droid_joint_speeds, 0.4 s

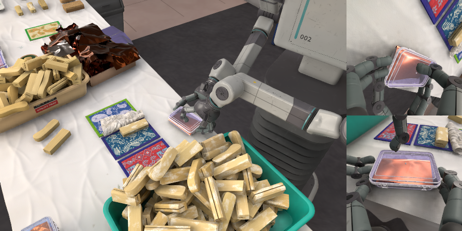R joints -52 8 0 123 -42 -10 135, 327 -335 819, 87 -5 -49, -2 -100 7, 114, tips 0 -65 146, 12 67 146, -12 65 146. L joints 51 -8 -93 85 36 -64 -154, 372 -299 834, 15 -44 -88, 29 -84 47, 43, tips 0 29 130, 12 -28 131, -12 -35 131. Torso joints 312. Camera 986 81 1641, -55 -42 -72, -61 79 1

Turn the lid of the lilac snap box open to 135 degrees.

[0.00, 0.00, 0.00, 0.00, 0.00, 0.00, 0.00, 0.22, 0.000, 0.000, 0.000, 0.000, 0.000, 0.000, 0.000, 0.000, 0.000, 0.01, -0.01, 0.01, 0.00, 0.01, -0.02, 0.00, 0.78, 0.000, 0.000, 0.000, 0.000, 0.000, 0.000, 0.000, 0.013, -0.003, 0.000]
